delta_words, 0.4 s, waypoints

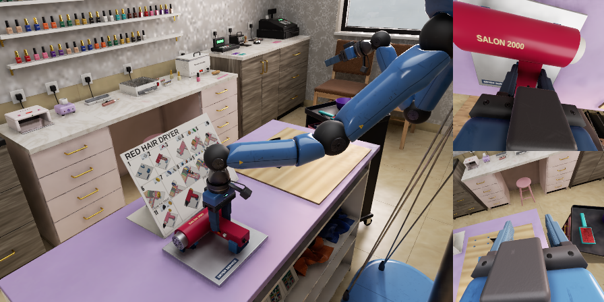R 467 345 1520, -63 47 62, 70 0 71, 68. L -42 653 799, 0 100 0, 63 0 78, 43. Base. Camera 730, -2 46 89, 100 4 0

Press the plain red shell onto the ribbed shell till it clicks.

R left 1 L right 1 up 3 tipaway 0 close 10 B500500500
